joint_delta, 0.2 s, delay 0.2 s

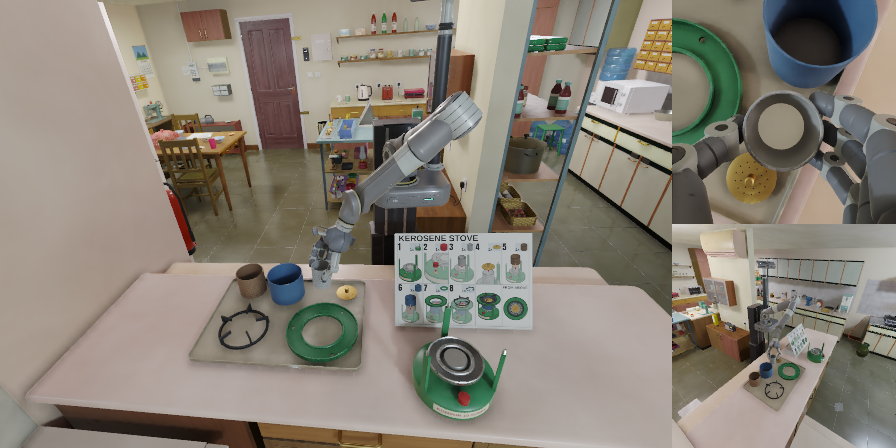R joints -23 55 -61 143 120 32 11, 354 -314 1031, 14 -47 -87, -96 -30 1, 63, tips 0 -45 176, 30 31 178, 0 41 178, -30 31 178. Torso joints 956. Base. Camera 1284 -190 1761, -86 -6 -51, -3 100 -7

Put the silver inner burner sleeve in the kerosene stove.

R400331469504396356565486t500514498i500491498m500492499r500491498 T499 B500500500
